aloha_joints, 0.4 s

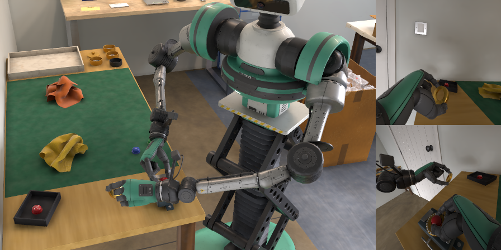R joints -6 56 -33 124 14 -26 87, 383 -102 63, 12 71 -70, 99 -15 1, 12, tips 15 28 124, 15 65 125, 6 44 66, -10 42 58, -22 41 53. L joints 52 21 -79 73 45 5 53, 549 -126 106, 8 -82 -57, -86 23 -46, 26, tips 16 -19 124, 16 -76 125, 6 -45 62, -10 -43 56, -22 -42 51. Torso joints 320. Base. Camera 1186 705 983, -64 -56 -53, -67 74 2
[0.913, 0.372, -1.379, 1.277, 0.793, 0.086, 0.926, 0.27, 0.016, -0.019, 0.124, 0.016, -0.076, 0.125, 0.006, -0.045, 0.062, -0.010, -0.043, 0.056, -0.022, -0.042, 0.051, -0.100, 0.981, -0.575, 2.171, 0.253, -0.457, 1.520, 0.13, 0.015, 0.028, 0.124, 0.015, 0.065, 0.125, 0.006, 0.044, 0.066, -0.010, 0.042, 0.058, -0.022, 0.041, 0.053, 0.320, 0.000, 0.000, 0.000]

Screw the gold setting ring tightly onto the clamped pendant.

[0.913, 0.372, -1.379, 1.277, 0.793, 0.086, 0.926, 0.12, 0.017, -0.038, 0.120, 0.017, -0.057, 0.122, 0.006, -0.045, 0.062, -0.010, -0.042, 0.056, -0.021, -0.041, 0.052, -0.101, 0.975, -0.578, 2.161, 0.249, -0.451, 1.516, 0.10, 0.015, 0.029, 0.124, 0.015, 0.064, 0.125, 0.006, 0.044, 0.066, -0.010, 0.042, 0.058, -0.021, 0.041, 0.053, 0.320, 0.000, 0.000, 0.000]
